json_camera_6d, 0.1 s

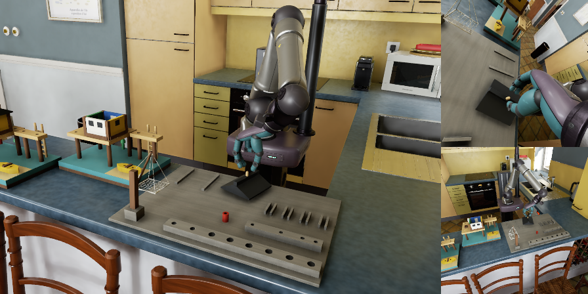R 77 51 1003, -3 93 37, -76 -26 59, 25, tips 14 27 124, 23 67 125, 6 67 126, -10 40 66, -21 39 60. Base. Camera 496, 3 -93 -36
{"arm": {"position": [0.077, 0.051, 1.003], "rotation": [-0.648, 0.261, -0.715, -0.761, -0.260, 0.595], "gripper": 0.025, "thumb": [0.014, 0.027, 0.124], "index": [0.023, 0.067, 0.125], "middle": [0.006, 0.067, 0.126], "ring": [-0.010, 0.040, 0.066], "little": [-0.021, 0.039, 0.060]}, "base": [0.000, 0.000, 0.000]}

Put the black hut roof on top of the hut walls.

{"arm": {"position": [0.075, 0.069, 1.010], "rotation": [-0.648, 0.254, -0.718, -0.761, -0.263, 0.594], "gripper": 0.025, "thumb": [0.015, 0.027, 0.124], "index": [0.023, 0.067, 0.125], "middle": [0.006, 0.067, 0.126], "ring": [-0.010, 0.040, 0.065], "little": [-0.021, 0.039, 0.060]}, "base": [0.000, 0.000, 0.000]}
